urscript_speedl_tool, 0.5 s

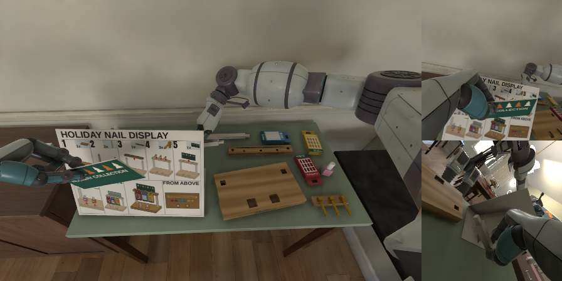R -52 549 460, -46 88 -13, -30 -30 -91, 3, tips 22 42 153, 24 75 154, 9 56 79. L -303 368 220, 72 68 15, 21 -1 -98, 0, tips 22 -51 153, 25 -69 154, 9 -56 79. Base. Camera 1429, 0 76 65, 100 0 0

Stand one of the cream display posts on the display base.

speedl(in_tool([0.085, -0.002, -0.063, 0.04, 0.43, 0.57]), a=5) # right
rq_move(255) # right
set_thumb([0.000, 0.000, 0.000]) # right
set_index([0.000, 0.000, 0.000]) # right
set_middle([0.000, 0.000, 0.000]) # right
speedl(in_tool([0.000, 0.000, 0.000, 0.00, 0.00, 0.00]), a=5) # left
rq_move(255) # left
set_thumb([0.000, 0.000, 0.000]) # left
set_index([0.000, 0.000, 0.000]) # left
set_middle([0.000, 0.000, 0.000]) # left
set_base([0.000, 0.000, 0.000])
